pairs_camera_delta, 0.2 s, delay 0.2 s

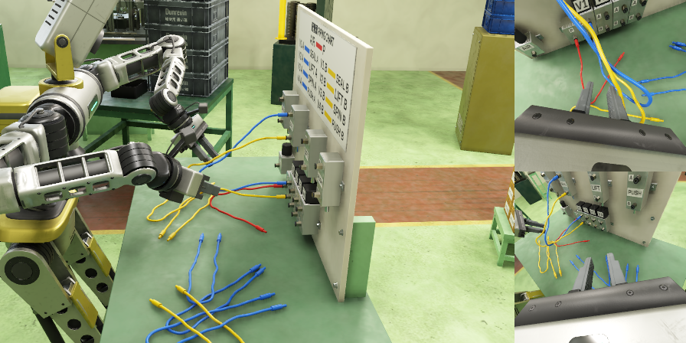R -102 33 1109, 51 22 83, 79 27 -56, 26. L -130 -36 1536, 61 73 30, -36 59 -72, 26. Base. Camera 758, 3 -92 -39

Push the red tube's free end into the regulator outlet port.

R: position x=+0 y=+0 z=+0 | L: position x=+66 y=+57 z=+48 rotation rx=-15.0 ry=+19.1 rz=+8.3 | base forward=+0 left=+0 turn_left=+0.0
